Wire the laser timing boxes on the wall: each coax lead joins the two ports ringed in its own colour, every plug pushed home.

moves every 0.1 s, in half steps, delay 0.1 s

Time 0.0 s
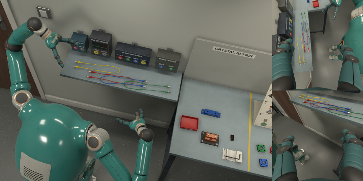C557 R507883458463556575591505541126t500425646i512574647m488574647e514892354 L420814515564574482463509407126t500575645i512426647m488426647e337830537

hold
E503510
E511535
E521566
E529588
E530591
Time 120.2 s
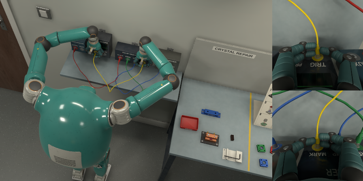C557 R525884550501600499402501518010t500486629i512512630m488513630e561829485 L448884568500600502404500528010t500514629i512487630m488487630e376834546

Rt500497500i500504501m500503500 Lt500503500i500497500m500497500
Ri500500501 Lm500500501
R499488496t500501500m500499500 L500488498t500499500m500501500
R497458488502500500500i500499500 L498458490500500500500
R493434469506500499500 L494434473504498499500
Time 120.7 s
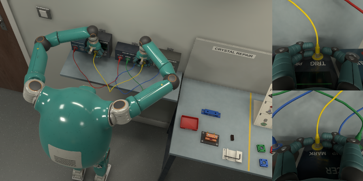C557 R525882550501600499402501518019t500482629i512517631m488517630e561829485 L448882568500600502404500528019t500519629i512483630m488483631e376834546

R486432438510502500500 L487430441510496498500
R481438412516502498500 L481436416514496497500
R479438406521504495500 L480434408518494496500e465436489
R481436414523504495500 L481434416521494495500e472424486
R484442430522504497500 L485440432520494496500e483440487
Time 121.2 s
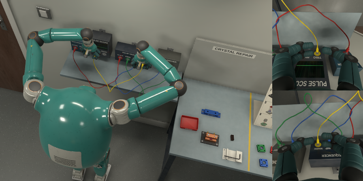C557 R521864531504599514402501521018t500482629i512517631m488517630e568820470 L444863550503599515403500524019t500518629i512483630m488483631e369822544

R489456451518502498500 L489458451514496497500
R493478477 L495478477508498498500
hold
hold
hold
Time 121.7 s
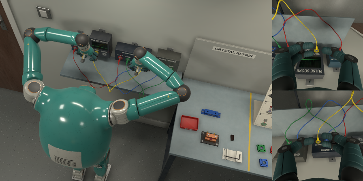C557 R519857523505597524402500522018t500482629i512517631m488517630e570814459 L442855542505597525402500522019t500518629i512483630m488483631e367813542

hold
hold
hold
hold
hold
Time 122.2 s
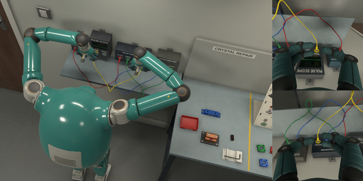C557 R519857523505597524402500522018t500482629i512517631m488517630e570814459 L442855542505597525402500522019t500518629i512483630m488483631e367813542

hold
hold
hold
hold
hold
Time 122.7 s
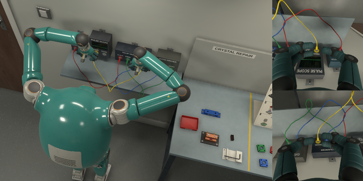C557 R519857523505597524402500522018t500482629i512517631m488517630e570814459 L442855542505597525402500522019t500518629i512483630m488483631e367813542

done
